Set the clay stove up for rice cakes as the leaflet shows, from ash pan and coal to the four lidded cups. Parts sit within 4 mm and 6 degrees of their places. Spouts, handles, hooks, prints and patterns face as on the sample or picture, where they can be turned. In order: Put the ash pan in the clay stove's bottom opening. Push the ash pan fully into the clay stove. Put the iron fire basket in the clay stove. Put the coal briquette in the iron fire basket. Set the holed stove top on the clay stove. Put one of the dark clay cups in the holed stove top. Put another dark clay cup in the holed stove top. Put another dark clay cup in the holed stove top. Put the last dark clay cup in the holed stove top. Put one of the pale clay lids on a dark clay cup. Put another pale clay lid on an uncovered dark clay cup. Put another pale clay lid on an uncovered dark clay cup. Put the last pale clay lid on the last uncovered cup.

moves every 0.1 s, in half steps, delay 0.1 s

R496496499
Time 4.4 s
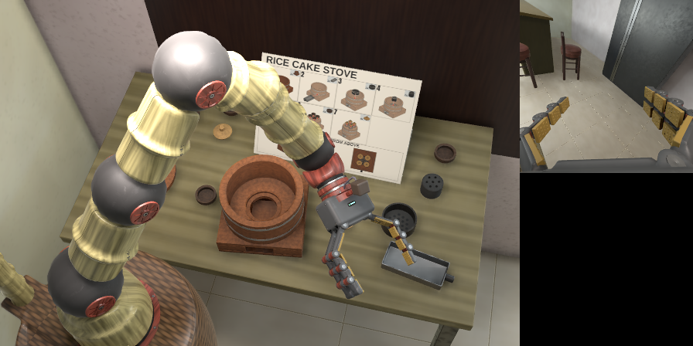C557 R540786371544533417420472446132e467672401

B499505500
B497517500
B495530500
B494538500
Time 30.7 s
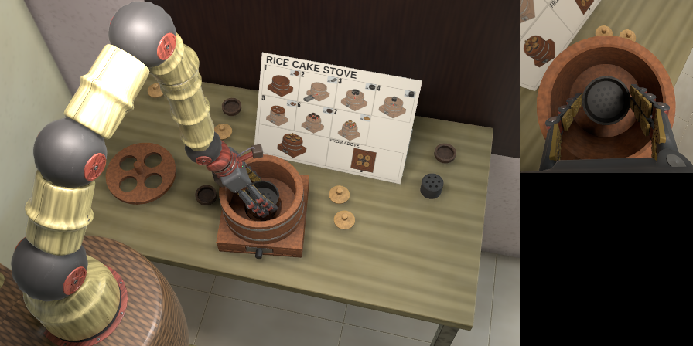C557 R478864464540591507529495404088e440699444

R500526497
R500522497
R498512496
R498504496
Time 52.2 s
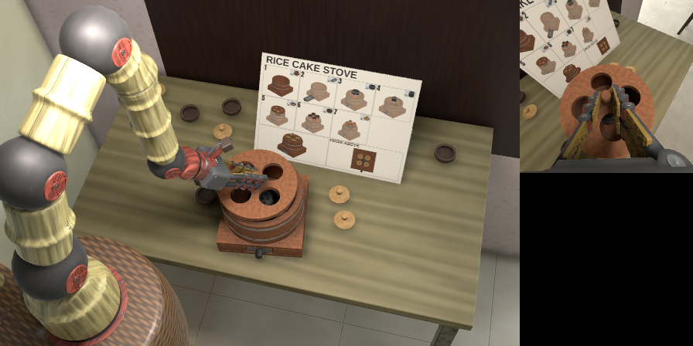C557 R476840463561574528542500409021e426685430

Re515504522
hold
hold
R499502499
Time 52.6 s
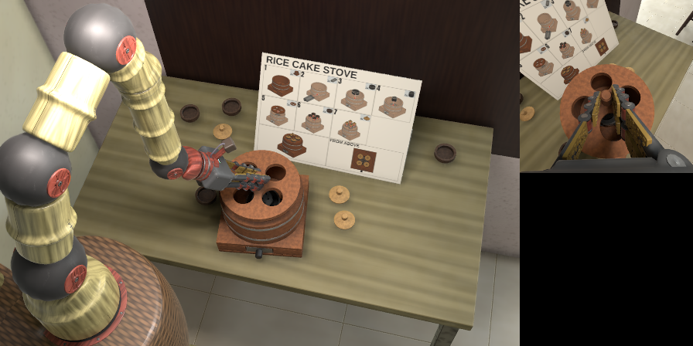C557 R476840463561574528542500409021e427685431

R499514499e511520521
R499520499e513526525
R499516499e511522518
R497506497e505514510
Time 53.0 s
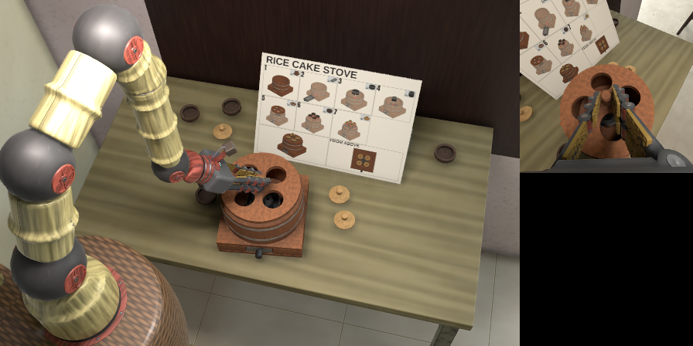C557 R476845463561574528542500409021e429689434

Re502504504
R498496496
hold
hold
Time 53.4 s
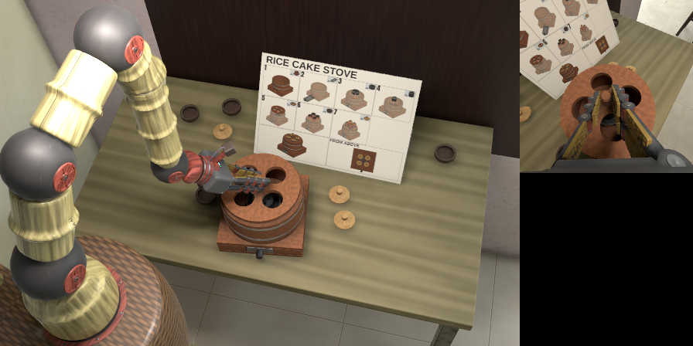C557 R476845463562574528542499409021e429690436

R501496493501500501500
R501496493
R500500492501500501500
R500502492
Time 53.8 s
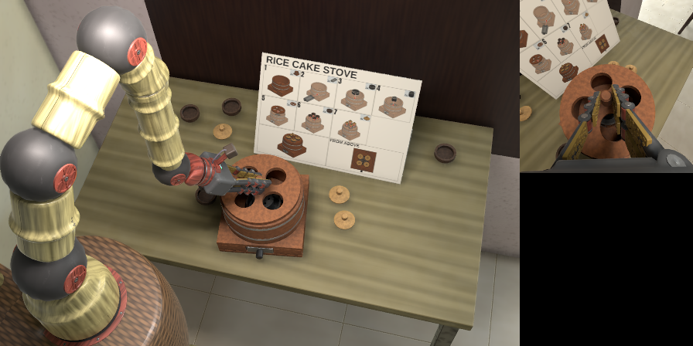C557 R476846463561574529542501409020e430691435

hold
hold
R500492497500500500500
hold
hold
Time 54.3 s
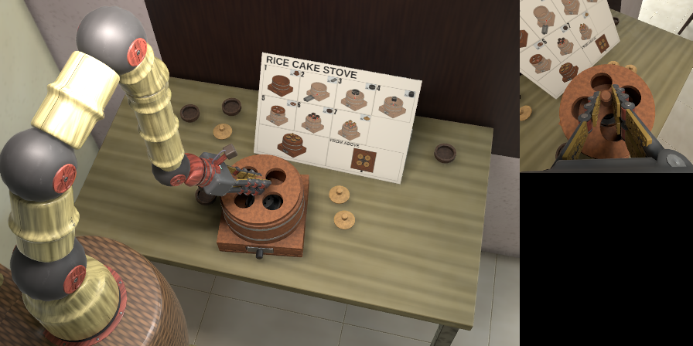C557 R476846463561574529542501409020e430691435

hold
R498492496
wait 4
R500496497500500500517
hold
hold
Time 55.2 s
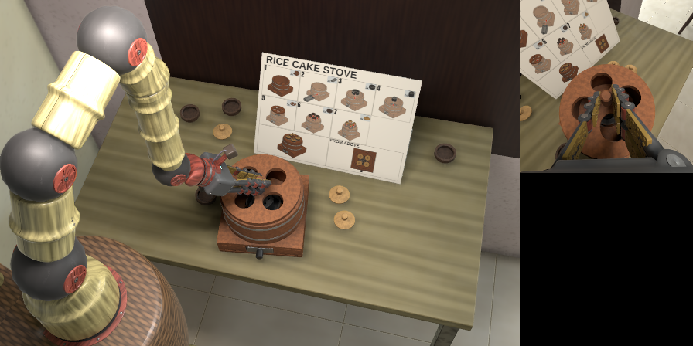C557 R476846463561574529542501409020e430691435

hold
hold
hold
hold
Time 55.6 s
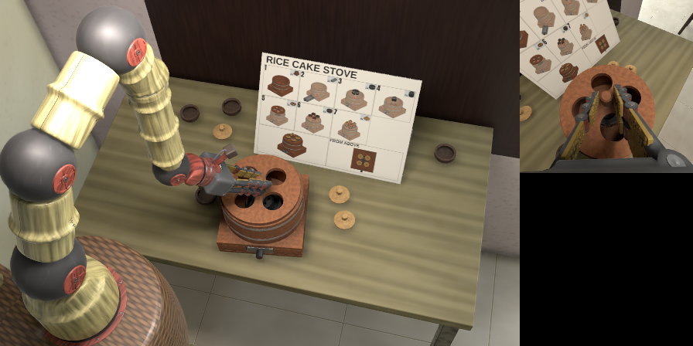C557 R476845463561574529542501409032e430690435

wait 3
R500498497
hold
R500498497501500501500
hold
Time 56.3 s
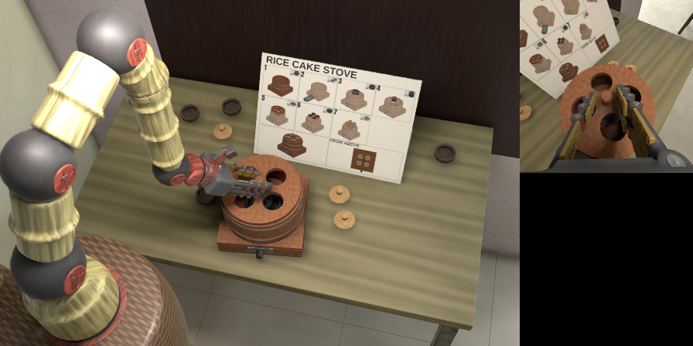C557 R476846463561574529542501409038e430691435

hold
R501492496
R503484494500500500540
R503464494
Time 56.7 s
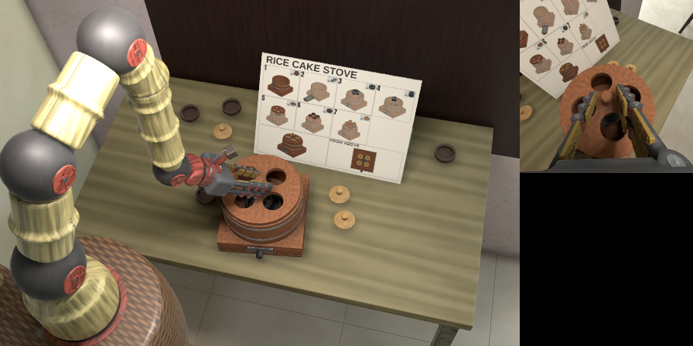C557 R476845463560574529542501409038e430690434

R500450497
R492456503500498500500
R479472514500496500500
R461482535500494497500
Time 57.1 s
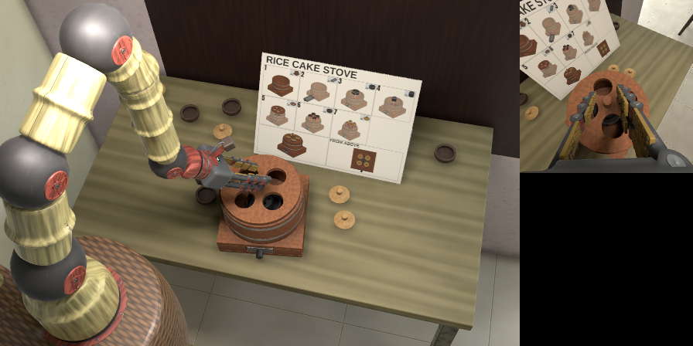C557 R475837463560574530543501410042e427683429

R442488550497492497500
R424492561497492497500
R416494567498490496500
R413496570500490497500
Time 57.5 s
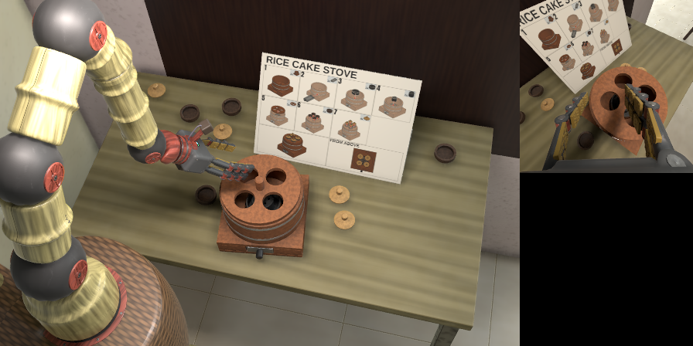C557 R461835475560573532548499412076e416681434

R416498569499490499500
R422506572499488499500
R429516576499488499500
R436528580500488497500
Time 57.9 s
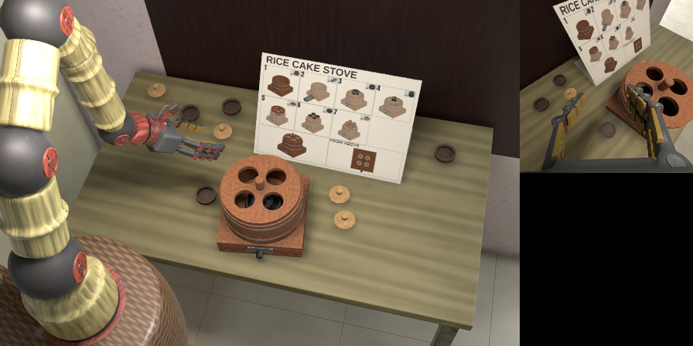C557 R443836491559572535555496416078e401683442

R442536582498488496500
R450544582497488497500
R456548584500488497500
R463554583500488497500
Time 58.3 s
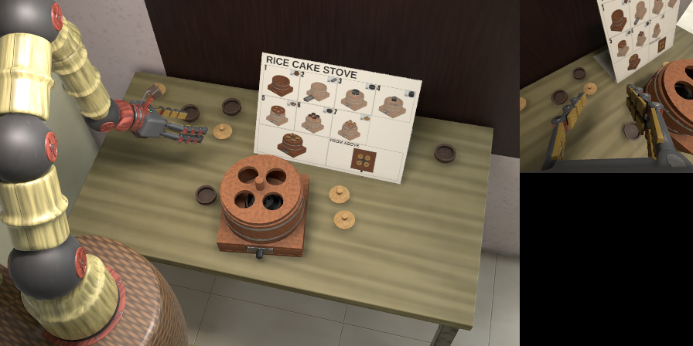C557 R431845509559571538561492421078e392693453

R469558582500488497500
R474560582500488497500
R477564582500488497500
R481566580499488499500
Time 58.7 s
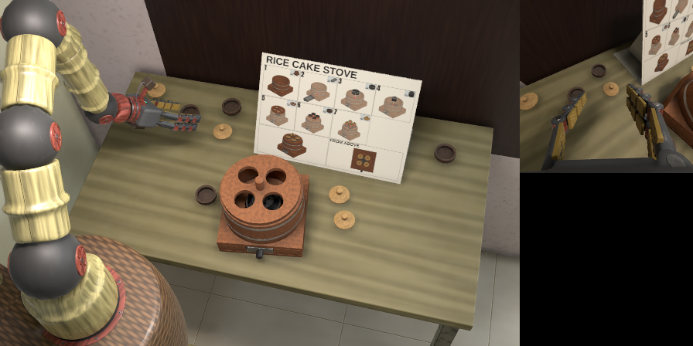C557 R424859528558570542567489426078e386709464

R484566577501488499500
R489560569501488499500
R492550557501490499500
R496532540501494499500
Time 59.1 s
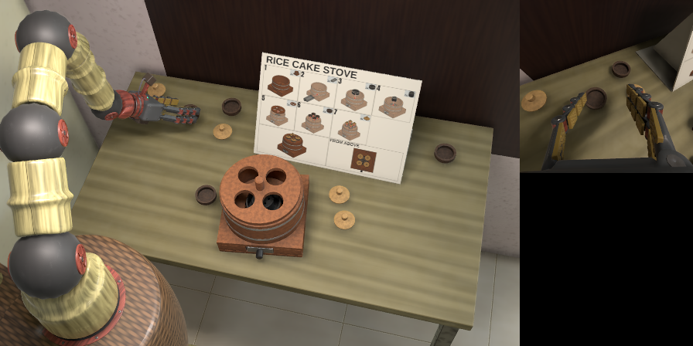C557 R420875546556569546572487432078e384730474

R498520523500496500500
hold
R503498500501498501500
hold
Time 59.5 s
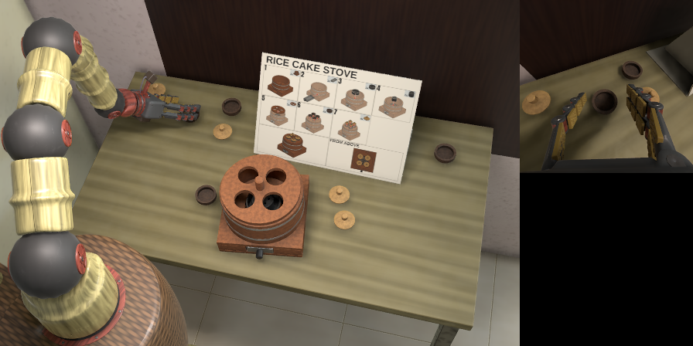C557 R419878550555569547573487433078e385733475

hold
hold
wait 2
R503494497
hold
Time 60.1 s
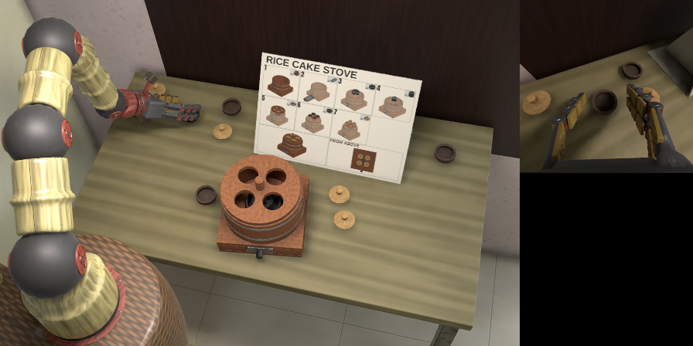C557 R420878550555569547574487433078e385733475

hold
hold
R501502499
R501508501
R504516504
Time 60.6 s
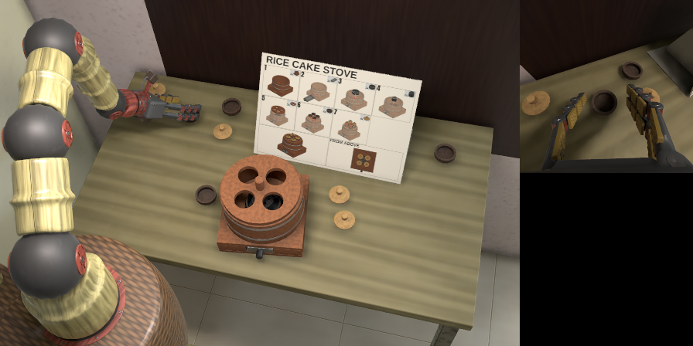C557 R420879550555569547574487433078e385734475

R503522506
R503520500
R501512499500500500473
R501504499
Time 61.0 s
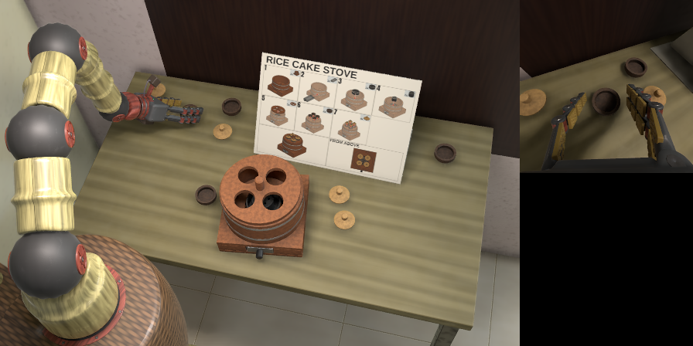C557 R420884551555569547573487433078e385739477

R501504496
hold
hold
hold
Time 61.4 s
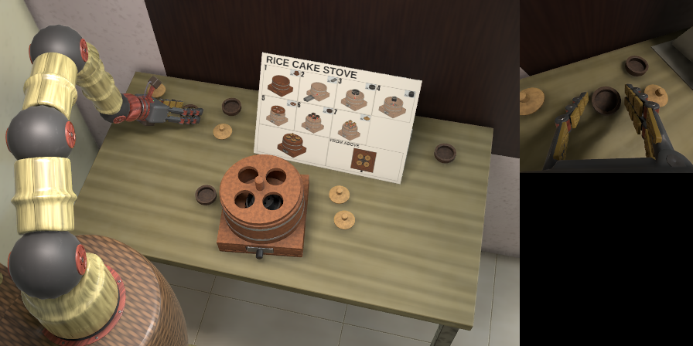C557 R420885551555569547573487433063e385740477

hold
hold
hold
R500486497500500500495
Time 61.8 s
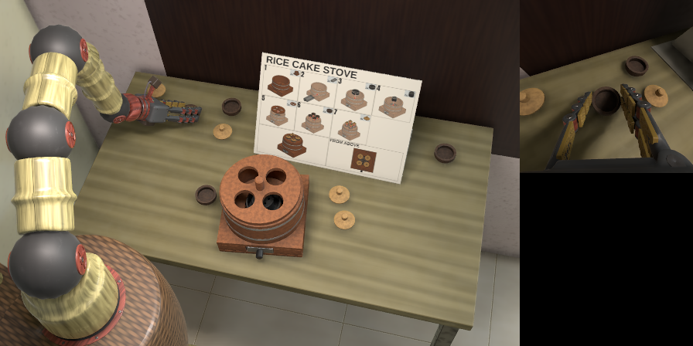C557 R420885551555569547573487433055e385740477

R503474494500502500500
R510456482501508499500
R520444466501516499500
R529430453500524500500
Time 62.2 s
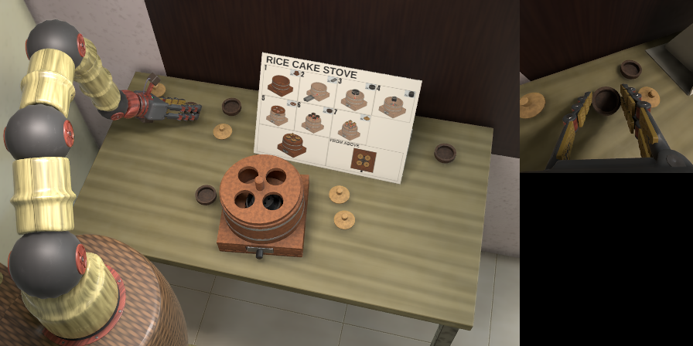C557 R422879549557569545571487431054e385736476

R535422443500528500500
R541420437500530500500
R542422433499532499500
R543424431499534499500
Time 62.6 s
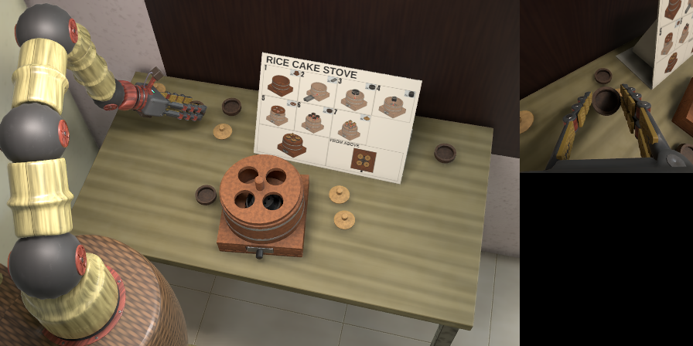C557 R430861535565569532553488416054e387717470

R543426431499534499500
R546432428500534500500
R547436424500534500500
R548440420499534499500
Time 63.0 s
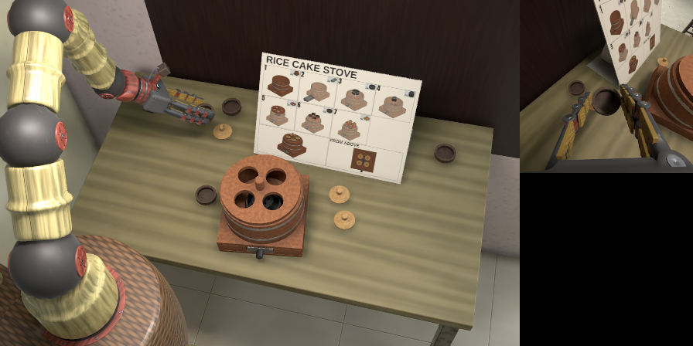C557 R440847520571569515532488406054e391704464

R550446418499534499500
R554458414497534500500
R556468411497534500500
R556482408500534500500
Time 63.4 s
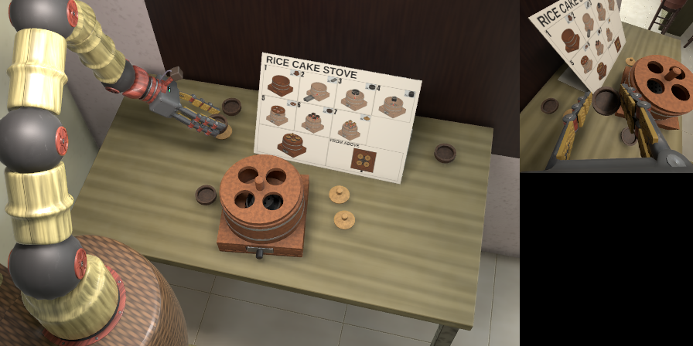C557 R451838503572570497508487401054e398696458

R556492408500532500500
R556500408499532499500
R553504411499532499500
R546510423499528499500
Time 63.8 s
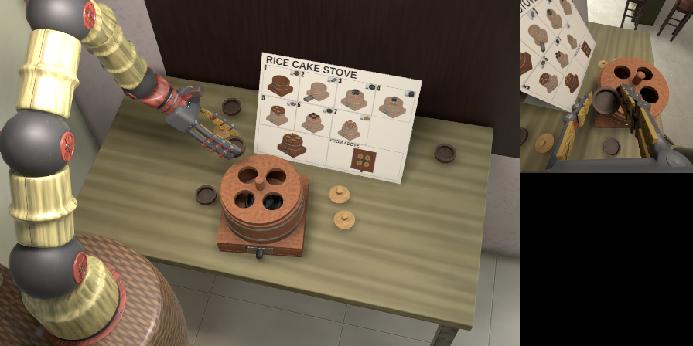C557 R463838484569569480485487402054e407694455

R535514437500524500500
R521516459500518500500
R510512480500512500500
R504506493
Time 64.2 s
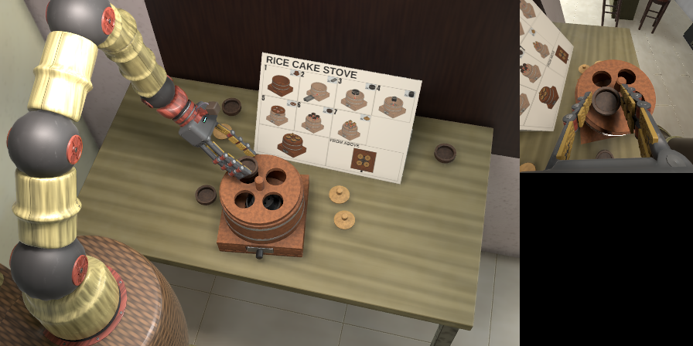C557 R468841475566570471472487405054e412696455

Re504508517
hold
hold
R501508496
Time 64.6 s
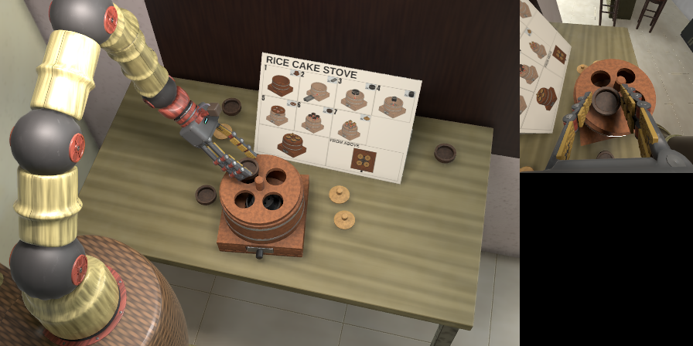C557 R468842475565569470471487405054e413697456

R501518493
R503522494
R501518499
R500510497
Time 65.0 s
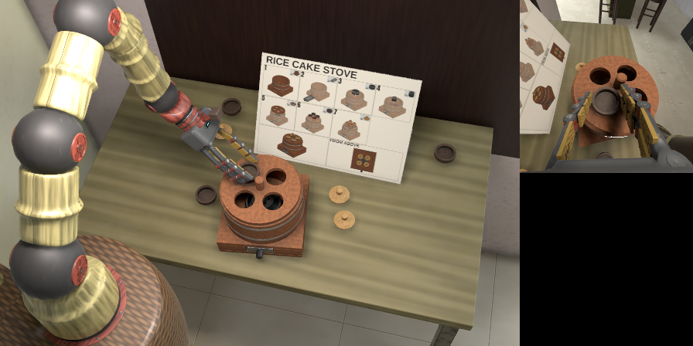C557 R469847474565569470471487405054e414701458

hold
hold
R501500496500500500510
hold
hold
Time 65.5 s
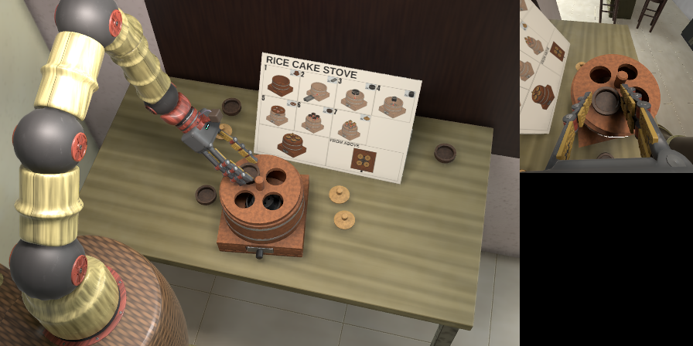C557 R469847474566569470471487405054e414701459

hold
hold
hold
hold
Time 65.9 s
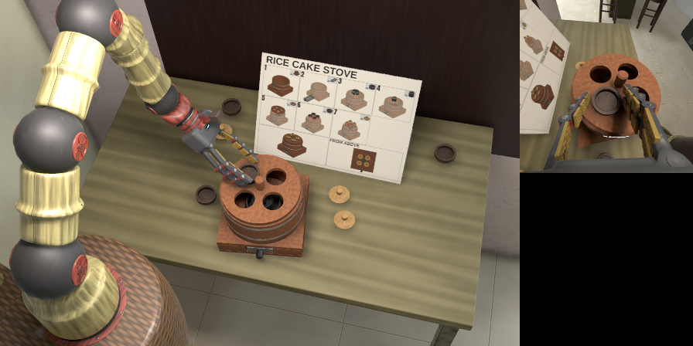C557 R469848474566569470471487405065e414701459

R500496497
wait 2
R500486497
R496476499500498500513
R477476501500492500500
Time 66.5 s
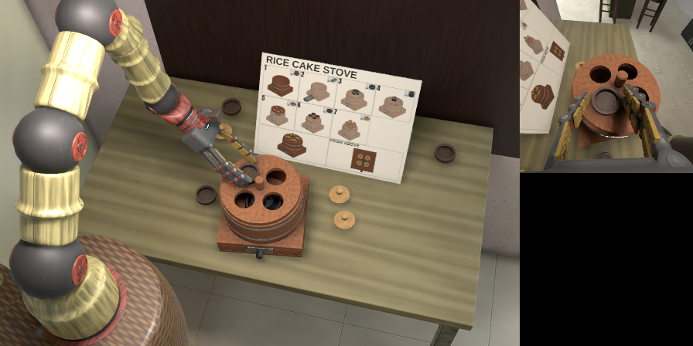C557 R468846474566569470471487405065e414699458

R456484504501486501500
R431492508501480501500
R411498509500474503500
R411504512500470503500
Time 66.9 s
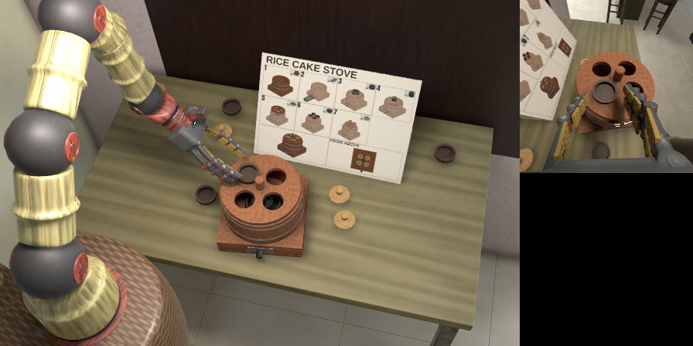C557 R457844476568570479483487402075e402696456

R424516510502470504500
R439544507502470504500
R452570505500466506500
R463592505500462506500
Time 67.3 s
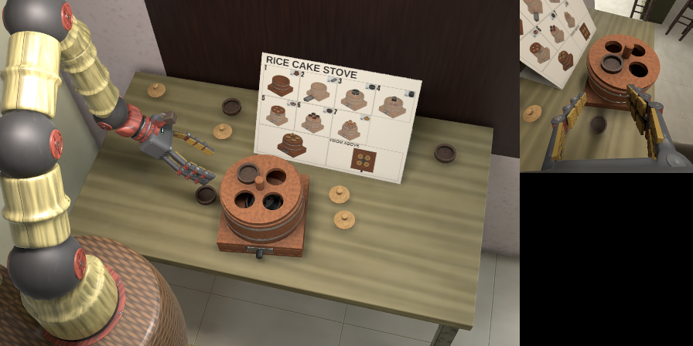C557 R441850478570571495506487401078e392701459

R473598503500464506500
R480594498500468506500
R487580499502472504500
R493556499501480501500
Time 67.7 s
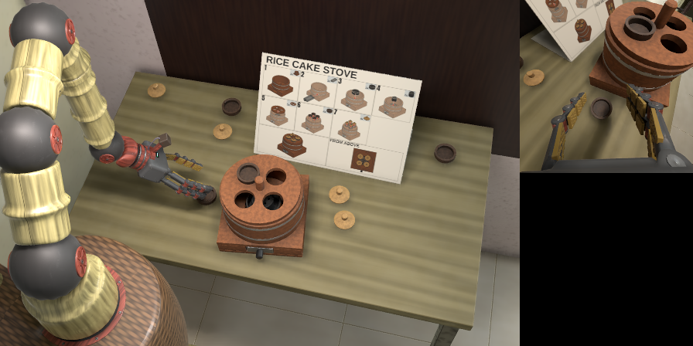C557 R435871480567573512531487406078e389718464

R497532497501488501500
R499512499
Re505504521
Re505500521
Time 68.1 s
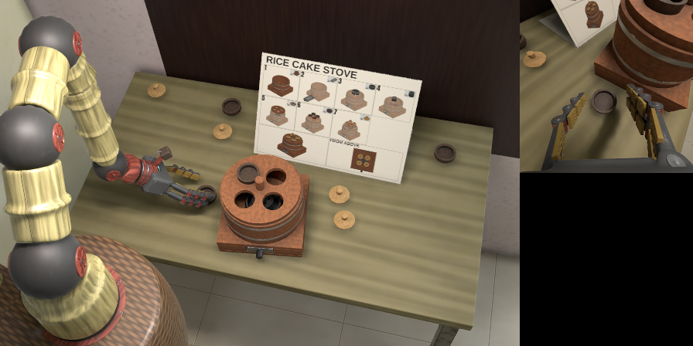C557 R434878480566573518538488408078e389723465

hold
hold
R504502498
R507508501
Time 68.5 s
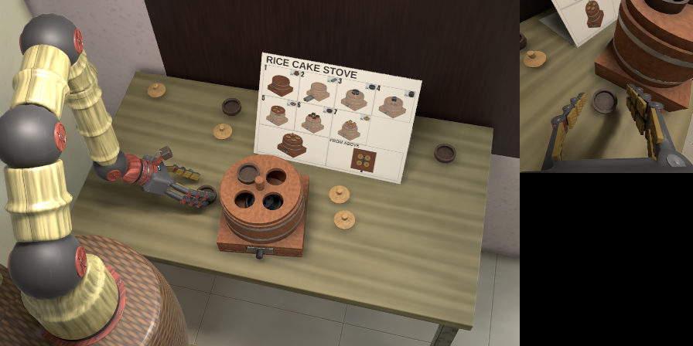C557 R434878480565574518538488408078e389722466

R509518502
R509524502
R506522500
R501512499500500500473
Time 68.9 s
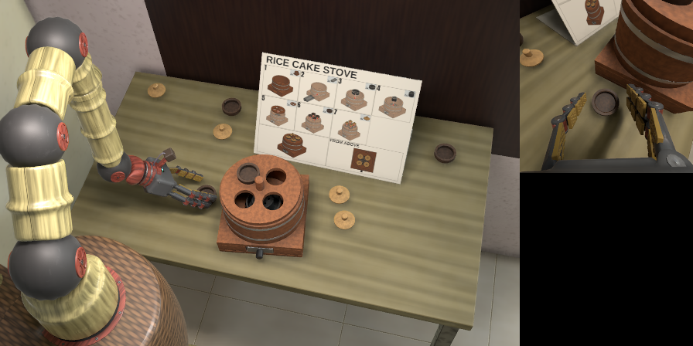C557 R436883481565574518538488408078e391728468

R500506497
R500504497
hold
hold
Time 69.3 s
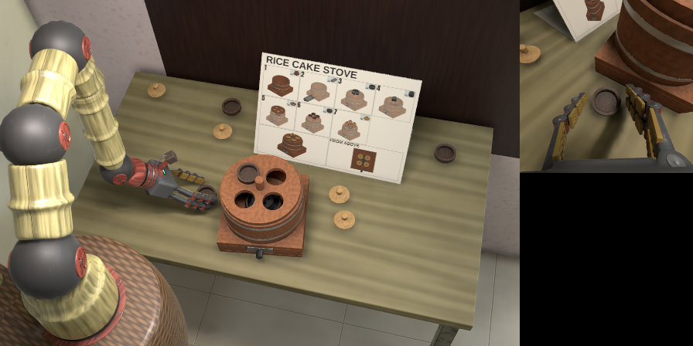C557 R436885481565574517538488408068e391729469

hold
hold
hold
R500496497500500500492
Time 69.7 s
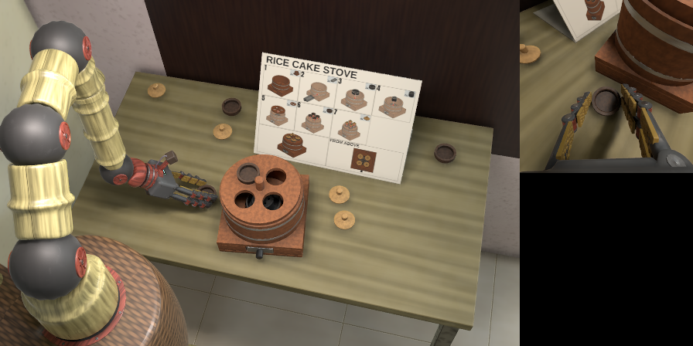C557 R436885481565574517538488408057e391729469

hold
hold
R501486499
R503472500
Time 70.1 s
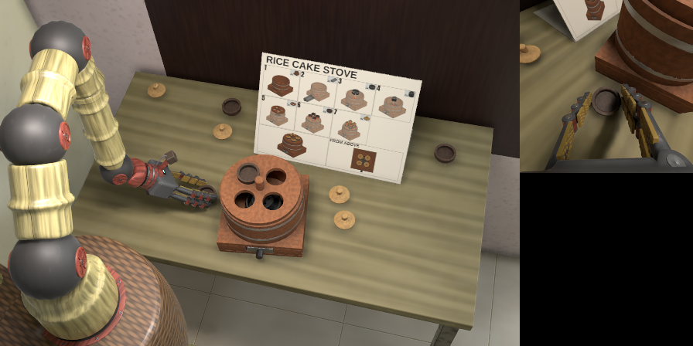C557 R436884481565574517538488408056e391729468

R506452508501498501504
R512432516500496500500
R520414526500496500500
R524402530500496500500
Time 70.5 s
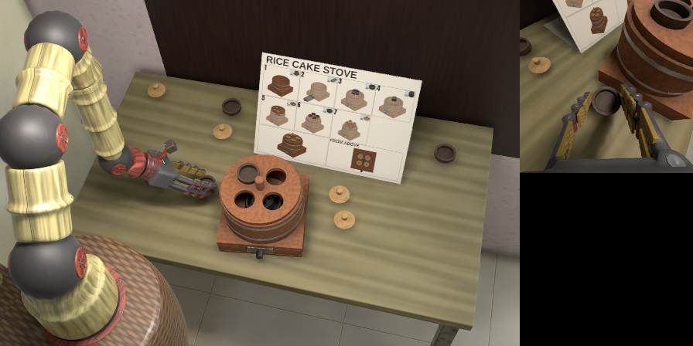C557 R438871485564574519541488409056e394715464

R528398531500496500500
R533400532500496500500
R538402529501496499500
R547404526501496499500
